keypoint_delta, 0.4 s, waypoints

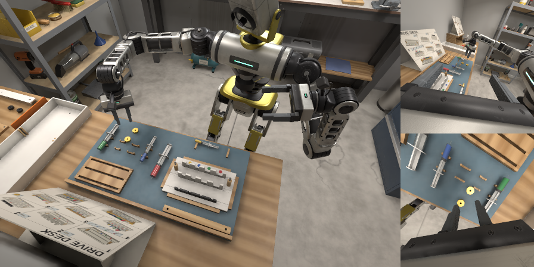R -318 641 572, 0 99 -13, -92 -5 -39, 36. L 200 445 467, -97 17 16, 16 0 99, 110. Base. Camera 771, 0 79 62, 100 1 0

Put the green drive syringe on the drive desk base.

R458533532482469383473465430 L500500500 B500500500
